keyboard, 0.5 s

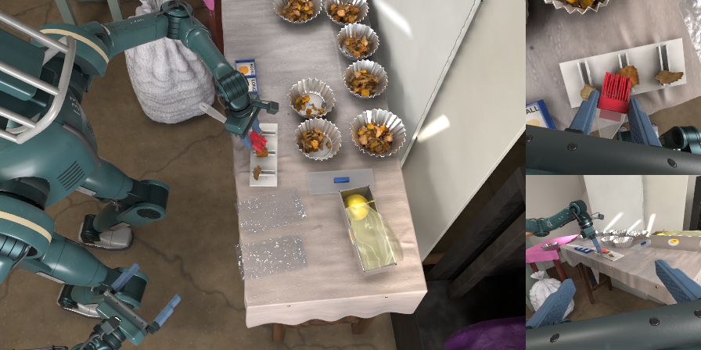R -220 1321 378, 60 7 80, 80 -7 -60, 110. L -12 1424 808, 21 97 -10, -43 0 -90, 40. Base. Camera 1471, 1 90 44, 100 -1 0

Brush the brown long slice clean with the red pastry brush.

L> a16 s20 x10
